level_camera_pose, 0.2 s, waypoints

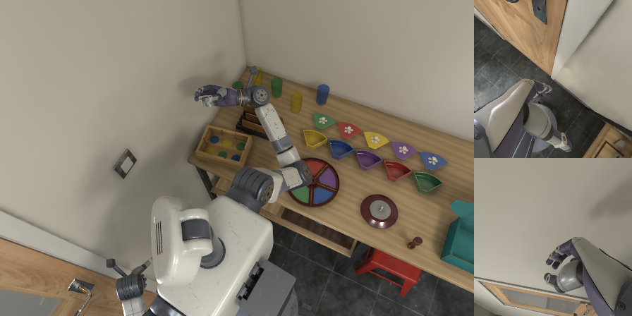R -220 948 722, -54 -54 -65, -82 15 55, 15, tips 15 32 124, 24 62 126, 6 62 126, -10 40 67, -22 39 60. L -484 1334 240, 28 70 66, 66 -64 40, 96, tips 15 12 123, 21 -106 124, 4 -106 125, -13 -107 122, -28 -104 102. Base. Camera 1430, -9 89 45, 99 10 0
R445737430446446435418515555015t500500500i500500500m500500500r500500500l500500500 L379833310528570566566436540096t500500500i500500500m500500500r500500500l500500500 B500500500

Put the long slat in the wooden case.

R450734443455420461415526546015r500500499l501500499
